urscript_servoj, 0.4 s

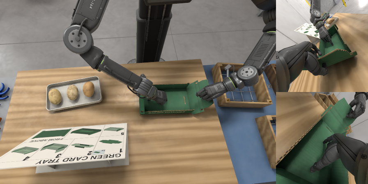R joints 63 37 -102 91 83 -31 -34, 452 -66 14, 5 -5 -100, 12 99 -4, 60, tips 13 -11 103, 13 87 104, 5 37 63, -8 34 56, -18 32 50. L joints 54 52 -82 92 120 -38 -72, 477 135 88, 5 -26 -96, -17 95 -27, 16, tips 14 -19 91, 14 -59 91, 5 -36 62, -8 -34 55, -18 -33 50. Torso joints 799. Base. Camera 685 -216 745, -37 6 -93, 12 99 2
servoj([1.0959, 0.6399, -1.7729, 1.5885, 1.4489, -0.5488, -0.6003]) # right
rq_move(66) # right
set_thumb([0.013, -0.011, 0.103]) # right
set_index([0.013, 0.087, 0.104]) # right
set_middle([0.005, 0.037, 0.063]) # right
set_ring([-0.008, 0.034, 0.056]) # right
set_little([-0.018, 0.032, 0.050]) # right
servoj([0.9500, 0.9124, -1.4289, 1.5996, 2.0937, -0.6583, -1.2534]) # left
rq_move(204) # left
set_thumb([0.014, -0.019, 0.091]) # left
set_index([0.014, -0.059, 0.091]) # left
set_middle([0.005, -0.036, 0.062]) # left
set_ring([-0.008, -0.034, 0.055]) # left
set_little([-0.018, -0.033, 0.050]) # left
set_torso([0.799])
set_base([0.000, 0.000, 0.0000])

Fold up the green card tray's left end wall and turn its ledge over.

servoj([1.0979, 0.6133, -1.7925, 1.5601, 1.4167, -0.5745, -0.5662]) # right
rq_move(113) # right
set_thumb([0.014, -0.010, 0.103]) # right
set_index([0.016, 0.075, 0.107]) # right
set_ring([-0.009, 0.034, 0.056]) # right
set_little([-0.017, 0.032, 0.051]) # right
servoj([0.9744, 0.9377, -1.4325, 1.5974, 2.0687, -0.7003, -1.2264]) # left
rq_move(212) # left
set_thumb([0.015, -0.022, 0.090]) # left
set_index([0.014, -0.059, 0.092]) # left
set_ring([-0.008, -0.034, 0.056]) # left
set_torso([0.798])
set_base([0.000, 0.000, -0.0001])
